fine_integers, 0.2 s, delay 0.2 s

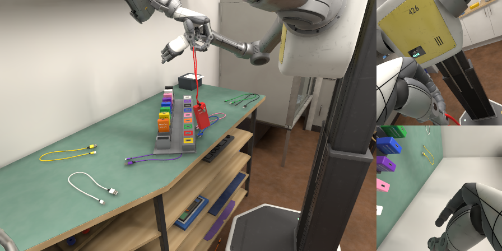R 677 -256 1078, 73 -22 -64, 29 96 0, 11, tips 15 31 135, 16 70 136, 7 47 80, -11 44 71. L 381 67 1205, -22 4 -97, 94 29 -20, 0, tips 19 -45 123, 20 -54 123, 7 -49 68, -11 -46 60. Base. Camera 127 865 1373, 33 -82 -48, -94 -35 -4
67651,-25613,107785,3315,22508,-1564,1120,1532,3117,13467,1640,7010,13561,702,4705,8016,-1083,4351,7106,38080,6736,120492,-17514,-23547,1505,0,1869,-4500,12277,2015,-5386,12286,735,-4868,6775,-1108,-4647,6031,0,0,0

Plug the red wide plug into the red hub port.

67648,-25612,107788,3314,22496,-1565,1099,1541,3117,13471,1541,7075,13488,696,4720,8024,-1083,4337,7046,38087,6738,120533,-17514,-23552,1486,0,2335,-7682,10331,2714,-2596,9929,733,-4870,6765,-1106,-4621,6006,-17,13,2
